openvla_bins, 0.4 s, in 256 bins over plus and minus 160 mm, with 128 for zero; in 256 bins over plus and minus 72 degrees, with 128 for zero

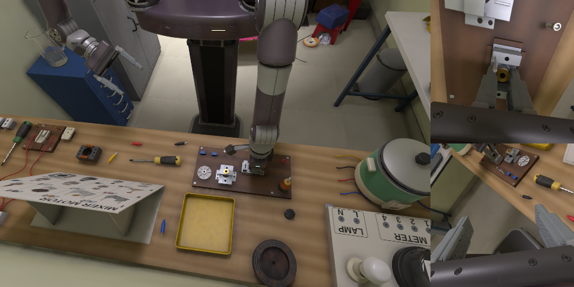R -282 -211 702, 76 58 29, -61 79 2, 94. L 137 79 751, 4 49 87, 14 -86 48, 19. Base. Camera 738, -4 -50 -87

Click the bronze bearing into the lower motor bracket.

128 128 128 128 128 128 255 128 128 128 128 128 128 93 128 128 128
